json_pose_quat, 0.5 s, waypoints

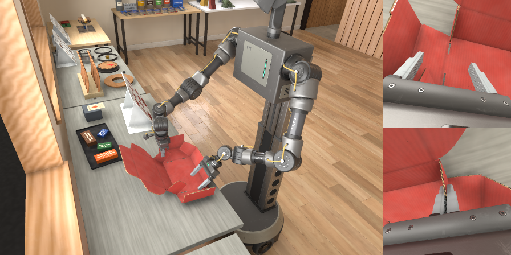R 592 -126 70, -1 0 -100, -9 -100 0, 2. L 510 141 70, 70 -7 -71, -9 -100 0, 92. Base. Camera 1019 1047 1125, -38 -73 -57, -90 45 3
{"right": {"position": [0.592, -0.126, 0.070], "rotation": [0.002, -0.999, 0.044, 0.003], "gripper": 0.002}, "left": {"position": [0.510, 0.141, 0.070], "rotation": [0.018, 0.923, -0.042, 0.383], "gripper": 0.092}, "base": [0.000, 0.000, 0.000]}

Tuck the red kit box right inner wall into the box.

{"right": {"position": [0.585, -0.127, 0.066], "rotation": [-0.003, -0.997, 0.044, -0.070], "gripper": 0.000}, "left": {"position": [0.518, 0.136, 0.044], "rotation": [0.017, 0.923, -0.037, 0.383], "gripper": 0.085}}
